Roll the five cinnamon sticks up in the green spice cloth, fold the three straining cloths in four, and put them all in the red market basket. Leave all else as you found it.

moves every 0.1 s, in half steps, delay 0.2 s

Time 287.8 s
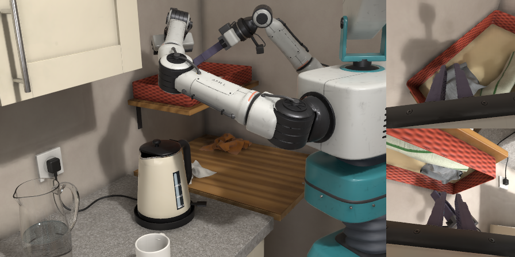C518 R501562624420555522474500404021e607579605 L476569644478567571596500529018e490549526

hold
hold
hold
Re485512486
Re472524470
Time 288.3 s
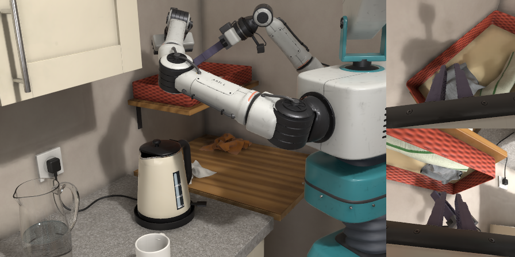C518 R501561624420556522474500403021e607578605 L476569644478567571596500529018e491549526

Re470522467
Re478514474
hold
hold
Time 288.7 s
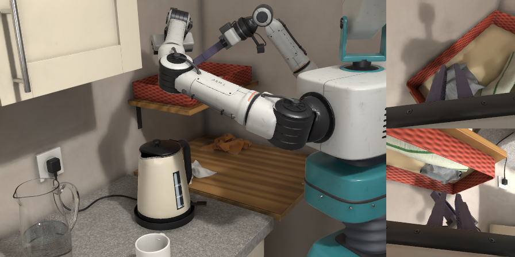C518 R501561624420556521474500403021e602582600 L476569644478567571596500529018e491549526

hold
R544500508502510503500e526524521 L501502502503494501506
R588500515503518508500e551550535 L502504503506490501511
R602504518504520509500 L506504505506488501500
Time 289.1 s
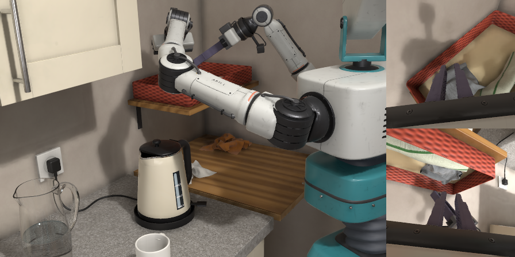C518 R501561624420556521474500403021e601582599 L476569644478567571596500529018e490549526

R599504517503522508500 L505504504504486502515
R592506517503522508500 L504508502504482502500
R585508517502520506500 L507510500504480502509
R573524518500516500500 L509512499504480502500
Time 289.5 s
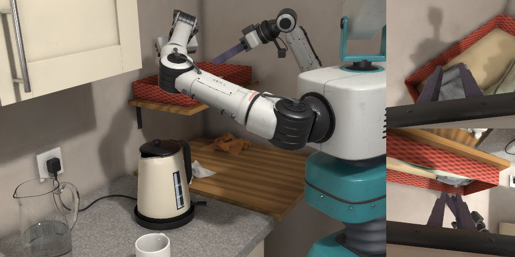C518 R522562628421550535460500409021e611594605 L476570645471564571593500538039e491549526

R560540517498512497500 L511514498504480502509e508490509
R551554518497510495500 L509516496504480502500
R550562517497510495500 L511514498504480502509
R547566516497508495500 L508516497504480502500
